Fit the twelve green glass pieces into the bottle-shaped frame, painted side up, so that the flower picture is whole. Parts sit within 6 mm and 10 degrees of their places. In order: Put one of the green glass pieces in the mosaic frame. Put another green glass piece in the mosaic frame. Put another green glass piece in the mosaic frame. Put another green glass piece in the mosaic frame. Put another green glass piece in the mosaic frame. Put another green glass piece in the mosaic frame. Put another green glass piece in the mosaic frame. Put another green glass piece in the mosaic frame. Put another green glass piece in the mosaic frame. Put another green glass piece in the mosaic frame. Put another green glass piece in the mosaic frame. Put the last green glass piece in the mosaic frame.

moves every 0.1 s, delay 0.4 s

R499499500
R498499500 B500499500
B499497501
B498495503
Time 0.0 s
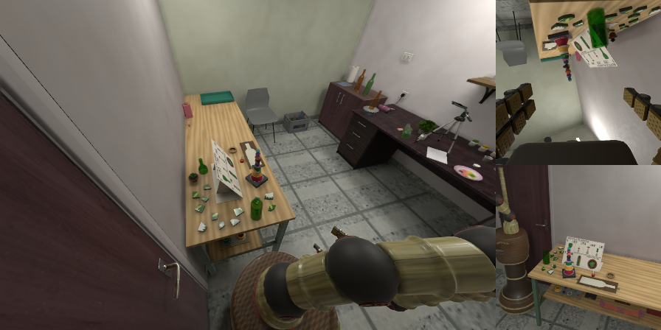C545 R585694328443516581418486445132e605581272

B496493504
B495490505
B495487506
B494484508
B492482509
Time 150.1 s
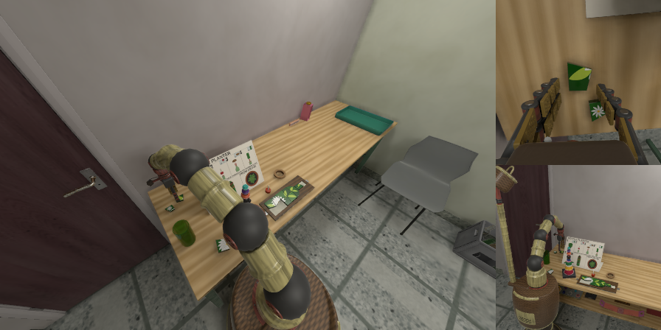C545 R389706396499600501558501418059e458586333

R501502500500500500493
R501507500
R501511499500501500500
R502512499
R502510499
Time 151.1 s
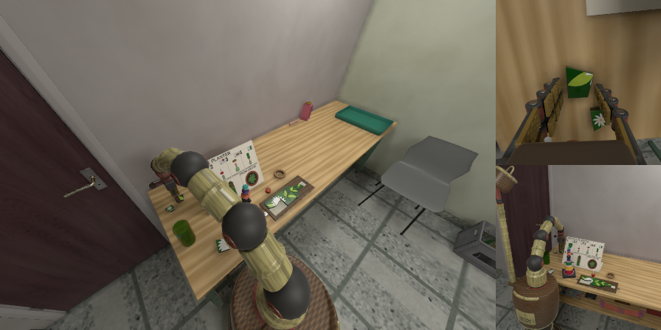C545 R389713397499600501557501418052e456590335

R502498499
hold
hold
R501498500500500501495
hold
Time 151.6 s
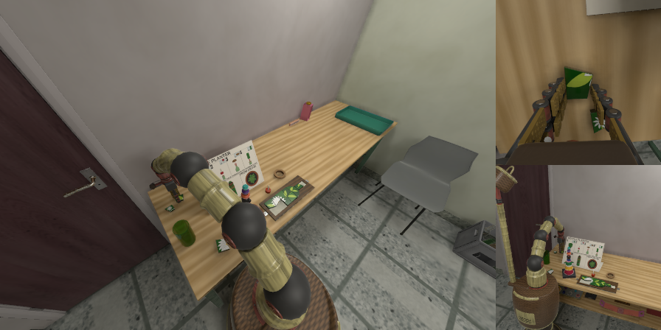C545 R389714397500600501557501418039e456590335

R502498500500500500500
R502497500
R501489500
R501478500500499500500
R501464500500495500500
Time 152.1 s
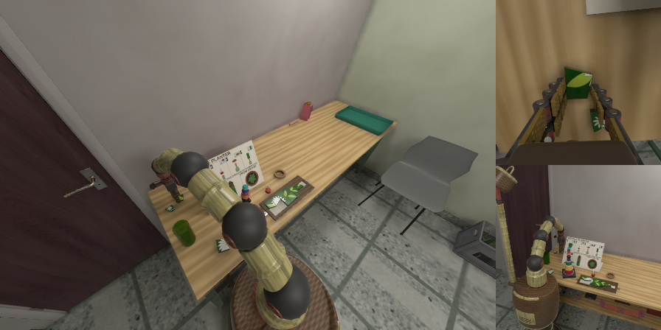C545 R389714396499600500557501418038e456590335

R501453499500492500500
R500443500501489500500
R501438500502487501500
R501438501508487507500
R501439503514487513500
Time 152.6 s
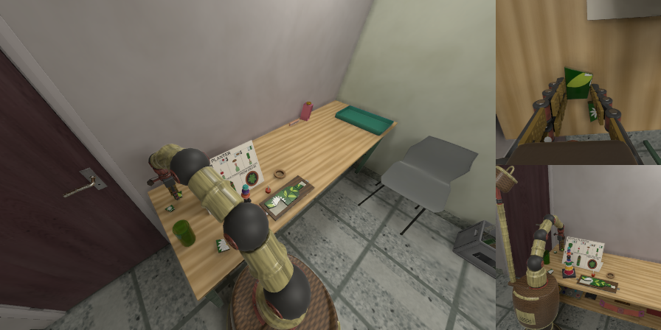C545 R389700396499600501562501422038e459583332

R502440503519487517500e536452469
R502442503522487518500e537456468
R502442506521487514500e534467472
R505443509518487509500e528478479
R512447519512488502500e521486490
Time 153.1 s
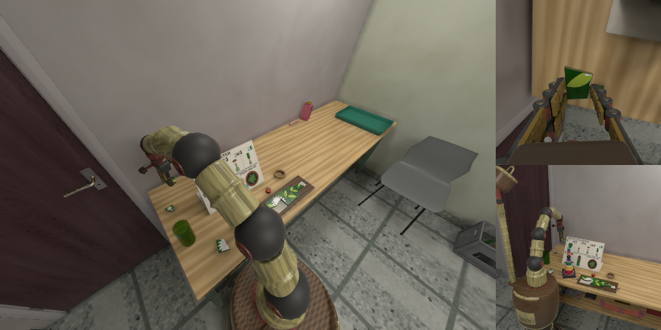C545 R389668397480596519577527442038e474560318

R523454526508490496500e514491499
R539470525506492493500e516492500
R554486517506493492500e521491495
R563493507507492492500e525490489
R565494500506492491500e526489485
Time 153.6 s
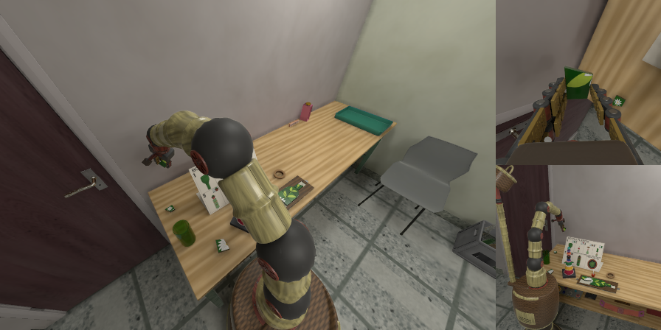C545 R394640405462584539583549473038e489547308

R564497496505492490500e524490484
R563499495505492490500e523491483
R563499493504492490500e524492482
R563499492504492490500e522493480
R563499490504492489500e520494479
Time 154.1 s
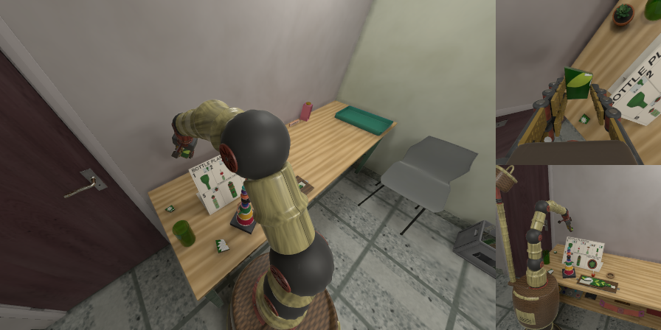C545 R426636409469585543592538492038e504540300

R563500489503493489500e518494479
R563501488503493489500e517495479
R563502488502493489500
R563504486501494489500
R562505485499495489500
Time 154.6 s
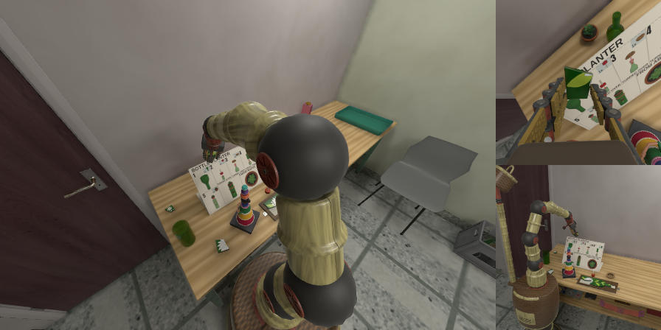C545 R459636405477586546597521509038e517536286

R561507483496495489500
R561509481494495489500
R559512478491496490500
R557514476490496490500
R555519473489496491500
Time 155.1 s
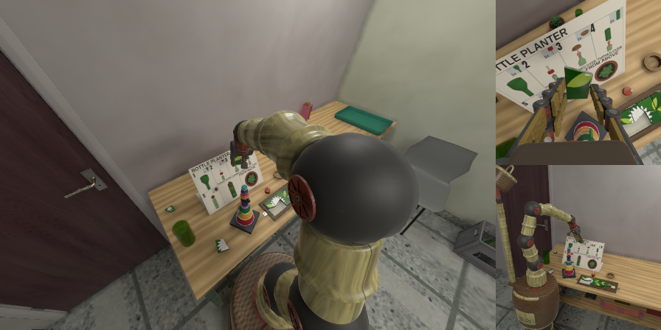C545 R492639398488589544598502522038e523535275

R552524471489496493500
R547532472489496495500
R542539475491495495500
R532548480493493496500
R523555485495492496500
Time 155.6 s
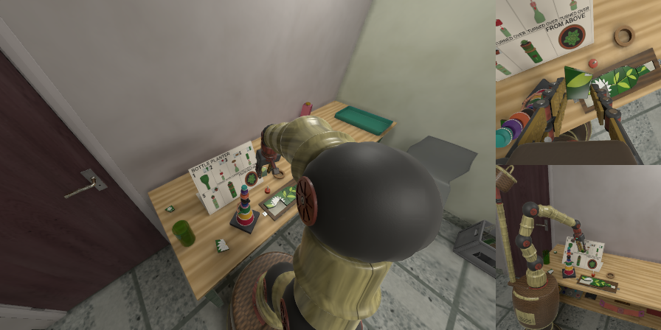C545 R523649384499596528595492532038e524535273

R514559490494490497500
R507560493492488499500
R503558495491488500500
R501553497492490500500
R500544496494492500500
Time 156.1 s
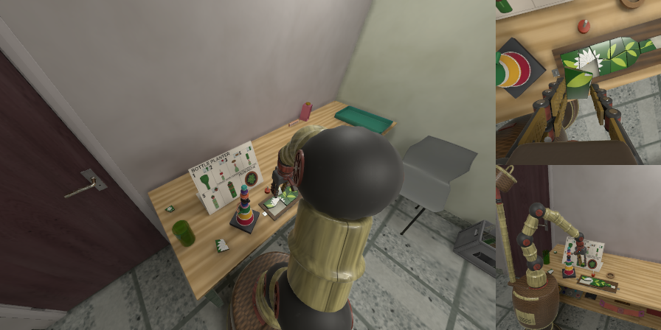C545 R538672376502599516589491544038e525537284

R500535497497495500500
R500524497499497500500
R500516497
hold
R499500499
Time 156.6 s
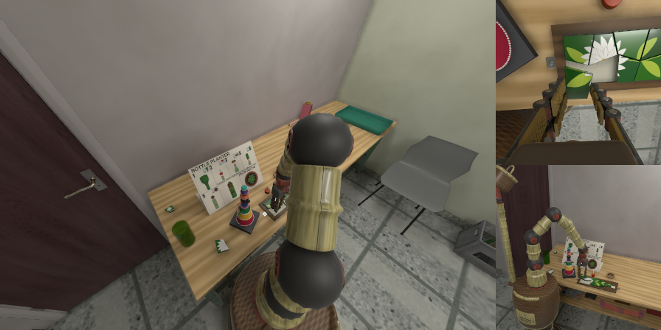C545 R539703374501600501579499561038e530549314

hold
R500499499
hold
hold
R499498498
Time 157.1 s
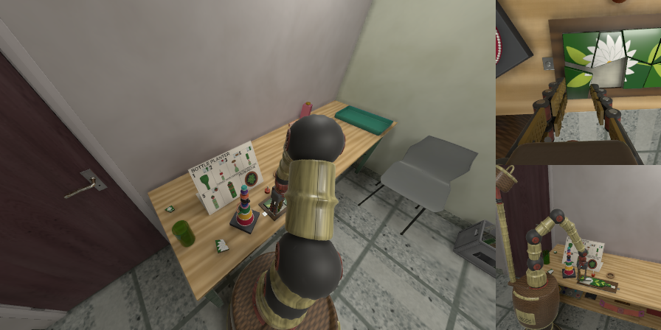C545 R539708374501600501578499562038e531552317

hold
hold
hold
R499501499
R499504499
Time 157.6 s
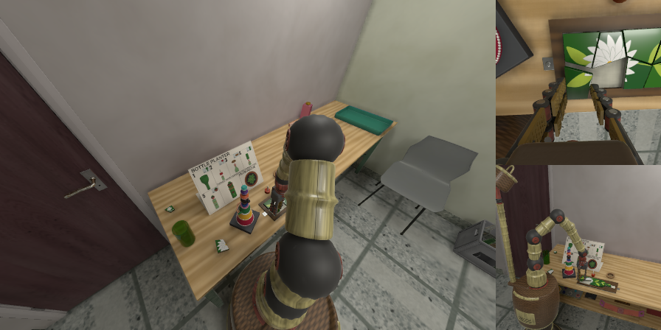C545 R539708374501600501578499562038e531552317

R499504499500499500500
R499503500
R499503500
R499503500
R500502500
R500502499
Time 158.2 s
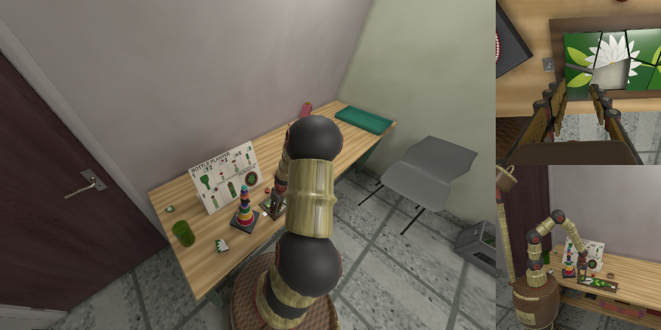C545 R538710374500600500578499563038e531553319

R500502498
R500502498
hold
hold
hold
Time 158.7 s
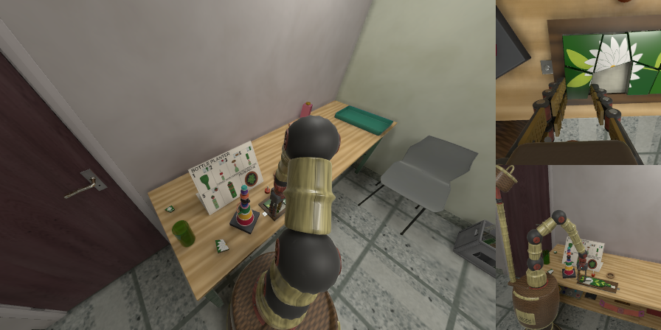C545 R538713375500600500578499563038e531554321

R500499498500500500510
R500499498500500500508
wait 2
R500498499
hold
R500493500
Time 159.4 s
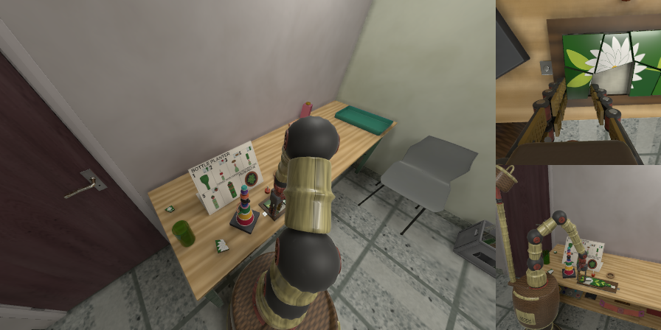C545 R538714374500600501578499563040e531555322

R500484499
R500472499500502500521
R500459499500504500500
R500449500500505500500
R500441500500507500500
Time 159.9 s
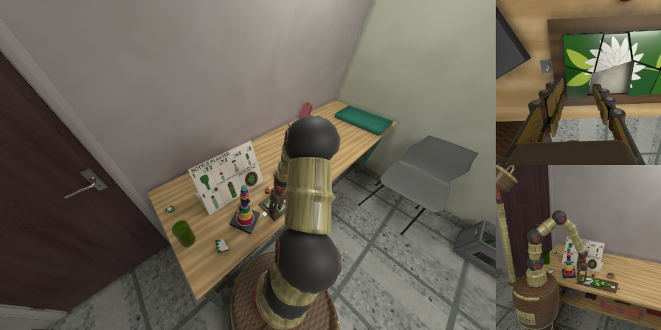C545 R538711374500600501578499563046e531553319

R500437500500508500500
R499435500500508500500
R499435500499508500500
R498435499499509500500
R497435499499509501500
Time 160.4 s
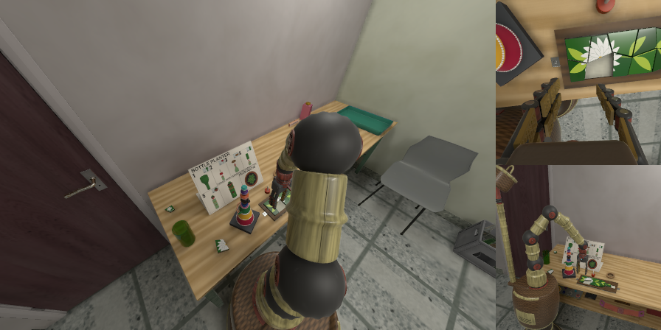C545 R538683375501600502584499554067e528541300

R495435497499509501500
R491436495499508500500
R485438492500507500500
R477442487
R469448482501502500500
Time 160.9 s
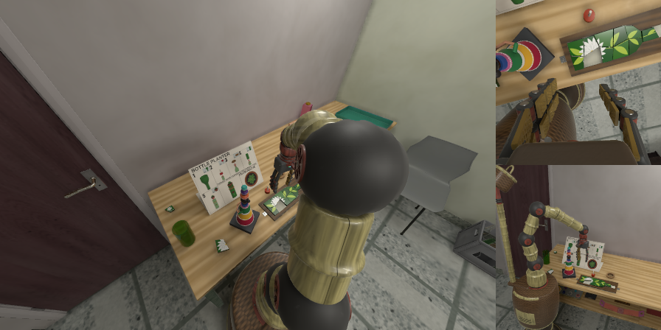C545 R537652374500600501591499541067e526535284

R460457477504500500500
R453467473507497502500
R449477469509494503500
R447485469511492504500
R445492469511491506500
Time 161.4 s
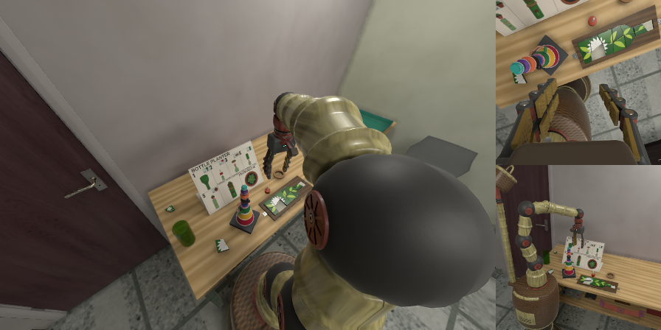C545 R523620366501600505594498533067e524533260

R445500469510490508500
R446508470508489508500
R448516470506489508500
R451525471503490508500
R456534474500492507500
